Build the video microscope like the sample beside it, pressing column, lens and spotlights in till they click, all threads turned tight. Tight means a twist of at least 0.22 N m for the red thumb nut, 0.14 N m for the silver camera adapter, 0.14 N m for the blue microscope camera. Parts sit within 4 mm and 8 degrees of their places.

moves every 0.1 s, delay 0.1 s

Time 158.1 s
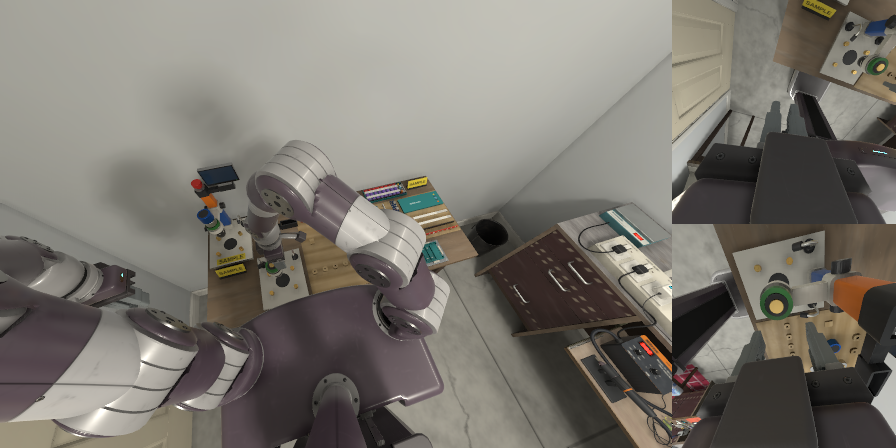C558 R457676327499600502472498596060e488560306 L393631279500600500591500541013e442530255

R550505531
R548509532
R547512533
R545514535
R543516537500500499500
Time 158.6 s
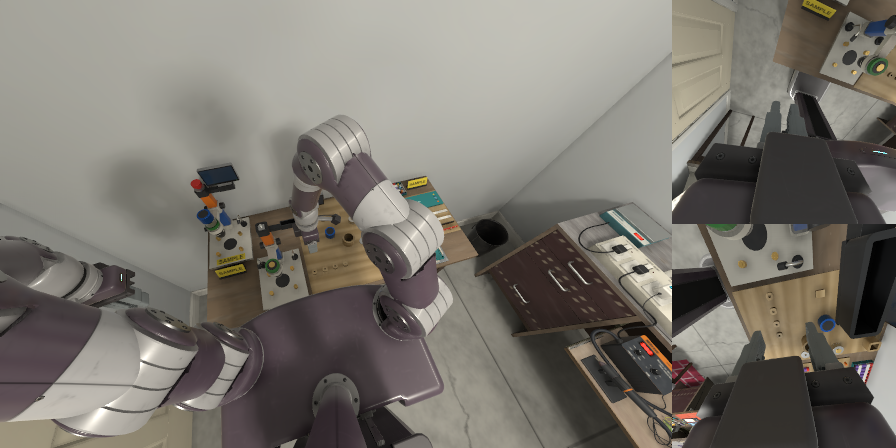C558 R481680344498600501472499596060e501559319 L393631279500600500591500541013e441530255

R541518538
R540519540
R538521541
R535522541
R533524542
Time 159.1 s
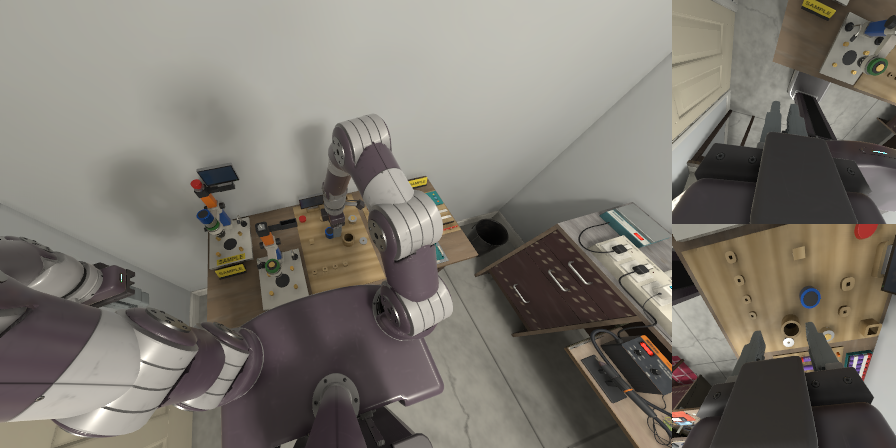C558 R501690364499600500472500596060e513568335 L393631279500600500591500541013e441530255

R531526543
R529528543
R527531542
R523534541500500500500
R519538538
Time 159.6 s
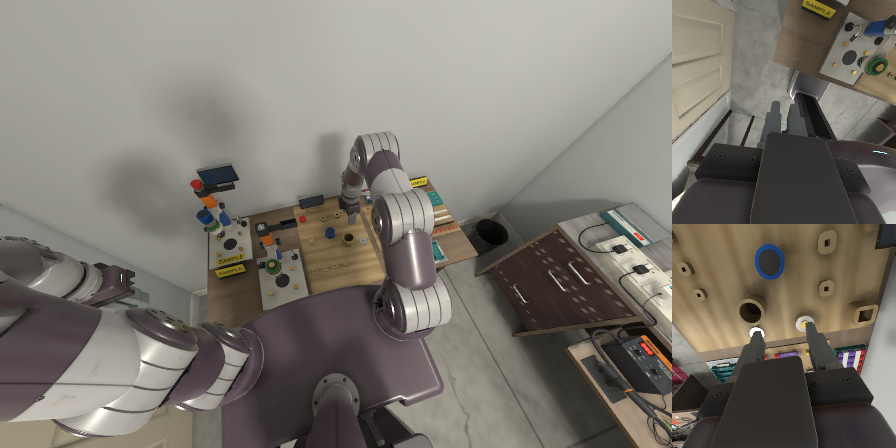C558 R516704387499600499472500596060e523586349 L393631279500600500591500541013e441530254

R514537527
R507533514
R502521506
R501509501
hold
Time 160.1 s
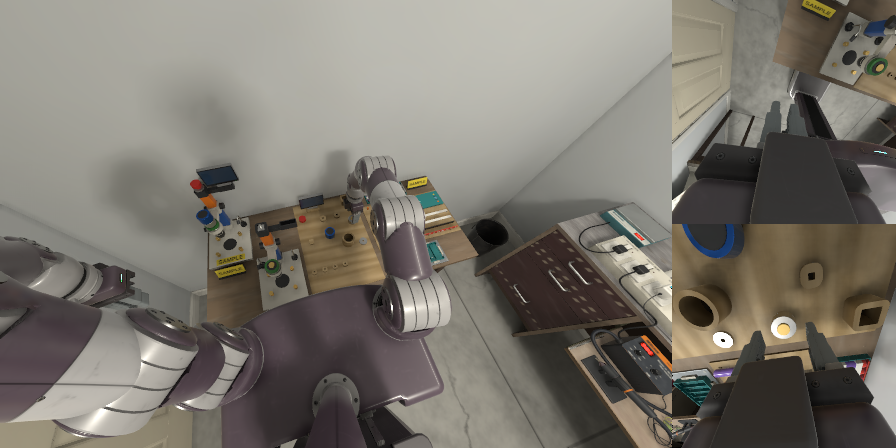C558 R520720396499600499472501596060e528607354 L393631279500600500591500541013e441530254

R500500499
hold
hold
hold
R499499499
hold
